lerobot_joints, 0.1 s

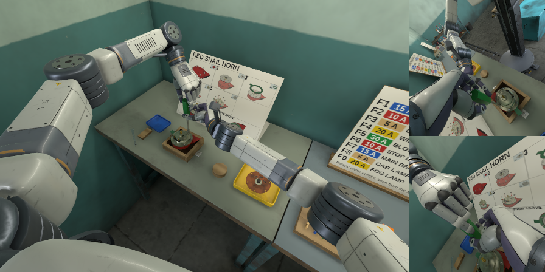R joints 59 -8 -83 56 -1 -13 140, 604 315 164, -3 95 -31, 100 3 0, 11, tips 15 27 124, 15 63 125, 6 44 70, -10 40 62, -21 39 56. L joints 85 40 -87 47 123 -100 -108, 600 318 206, 0 0 -100, 48 88 0, 24, tips 15 -19 124, 15 -74 126, 6 -43 74, -10 -40 64, -22 -39 59. Torso joints 775. Base. Head 24 48. Camera 122 32 645, 61 27 -74, 41 -91 0
{"right_j1.pos": 58.8, "right_j2.pos": -8.3, "right_j3.pos": -83.1, "right_j4.pos": 56.4, "right_j5.pos": -1.3, "right_j6.pos": -13.1, "right_j7.pos": 140.5, "right_grip.pos": 12, "right_thumb_x.pos": 14.7, "right_thumb_y.pos": 27.0, "right_thumb_z.pos": 124.0, "right_index_x.pos": 15.2, "right_index_y.pos": 62.9, "right_index_z.pos": 125.0, "right_middle_x.pos": 6.5, "right_middle_y.pos": 43.8, "right_middle_z.pos": 70.1, "right_ring_x.pos": -9.6, "right_ring_y.pos": 40.1, "right_ring_z.pos": 62.1, "right_little_x.pos": -20.5, "right_little_y.pos": 38.9, "right_little_z.pos": 56.1, "left_j1.pos": 85.5, "left_j2.pos": 39.6, "left_j3.pos": -87.1, "left_j4.pos": 47.3, "left_j5.pos": 122.6, "left_j6.pos": -100.5, "left_j7.pos": -108.3, "left_grip.pos": 25, "left_thumb_x.pos": 15.1, "left_thumb_y.pos": -19.4, "left_thumb_z.pos": 124.3, "left_index_x.pos": 15.1, "left_index_y.pos": -74.3, "left_index_z.pos": 125.6, "left_middle_x.pos": 6.3, "left_middle_y.pos": -43.2, "left_middle_z.pos": 73.8, "left_ring_x.pos": -10.1, "left_ring_y.pos": -40.4, "left_ring_z.pos": 63.6, "left_little_x.pos": -21.6, "left_little_y.pos": -39.4, "left_little_z.pos": 59.2, "t1.pos": 775.1, "forward.pos": 0.0, "left.pos": 0.0, "turn_left.pos": 0.0, "pan.pos": 24.0, "tilt.pos": 48.0}

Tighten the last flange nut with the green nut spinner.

{"right_j1.pos": 58.7, "right_j2.pos": -8.3, "right_j3.pos": -83.0, "right_j4.pos": 56.5, "right_j5.pos": -1.4, "right_j6.pos": -13.2, "right_j7.pos": 140.5, "right_grip.pos": 0, "right_thumb_x.pos": 15.8, "right_thumb_y.pos": 39.9, "right_thumb_z.pos": 121.3, "right_index_x.pos": 17.0, "right_index_y.pos": 50.7, "right_index_z.pos": 121.3, "right_middle_x.pos": 6.5, "right_middle_y.pos": 43.8, "right_middle_z.pos": 67.1, "right_ring_x.pos": -9.6, "right_ring_y.pos": 40.2, "right_ring_z.pos": 59.4, "right_little_x.pos": -20.0, "right_little_y.pos": 39.8, "right_little_z.pos": 54.0, "left_j1.pos": 86.2, "left_j2.pos": 43.0, "left_j3.pos": -89.1, "left_j4.pos": 52.0, "left_j5.pos": 125.2, "left_j6.pos": -94.2, "left_j7.pos": -101.1, "left_grip.pos": 25, "left_thumb_x.pos": 15.1, "left_thumb_y.pos": -19.3, "left_thumb_z.pos": 124.3, "left_index_x.pos": 15.0, "left_index_y.pos": -74.2, "left_index_z.pos": 125.2, "left_middle_x.pos": 6.1, "left_middle_y.pos": -43.4, "left_middle_z.pos": 74.4, "left_ring_x.pos": -10.1, "left_ring_y.pos": -40.4, "left_ring_z.pos": 65.7, "left_little_x.pos": -21.2, "left_little_y.pos": -39.5, "left_little_z.pos": 59.5, "t1.pos": 775.4, "forward.pos": 0.0, "left.pos": 0.0, "turn_left.pos": 0.0, "pan.pos": 23.9, "tilt.pos": 48.0}
